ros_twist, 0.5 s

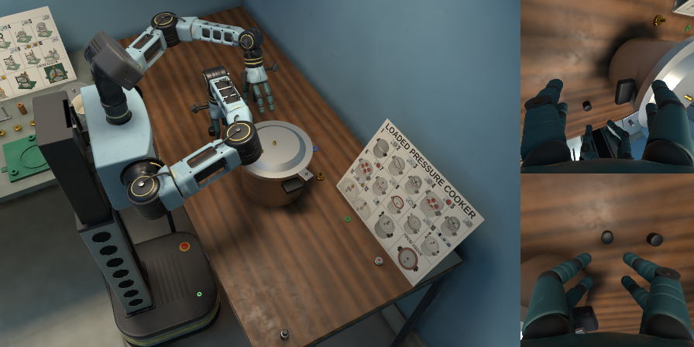R 358 115 139, 0 -1 -100, 7 100 -1, 40, tips 19 -28 132, 19 28 132, -19 28 132, -19 -28 131. L 505 138 185, -5 -43 -90, 14 -90 42, 112, tips 18 66 131, 19 -66 131, -19 -66 131, -19 66 131. Base. Camera 97 -966 1282, 22 58 -78, 94 -35 0

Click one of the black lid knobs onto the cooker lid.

right_twist: {linear: {x: 0.000, y: 0.000, z: -0.085}, angular: {x: 0.00, y: 0.00, z: 0.00}}
right_gripper: {position: 0.039}
right_thumb: {thumb_x: 0.000, thumb_y: 0.000, thumb_z: 0.000}
right_index: {index_x: 0.000, index_y: 0.000, index_z: 0.000}
right_middle: {middle_x: 0.000, middle_y: 0.000, middle_z: 0.000}
right_ring: {ring_x: 0.000, ring_y: 0.000, ring_z: 0.000}
left_twist: {linear: {x: 0.000, y: 0.000, z: 0.000}, angular: {x: 0.00, y: 0.00, z: 0.00}}
left_gripper: {position: 0.112}
left_thumb: {thumb_x: 0.000, thumb_y: 0.000, thumb_z: 0.000}
left_index: {index_x: 0.000, index_y: 0.000, index_z: 0.000}
left_middle: {middle_x: 0.000, middle_y: 0.000, middle_z: 0.000}
left_ring: {ring_x: 0.000, ring_y: 0.000, ring_z: 0.000}
cmd_vel: {linear: {x: 0.000, y: 0.000}, angular: {z: 0.000}}
